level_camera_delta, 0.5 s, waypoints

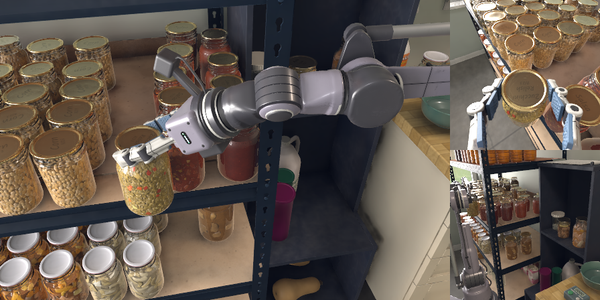R -131 339 446, -79 52 33, 38 0 92, 67. Camera 830, -1 62 78, 100 2 0

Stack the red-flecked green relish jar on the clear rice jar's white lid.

R644483483500502500491
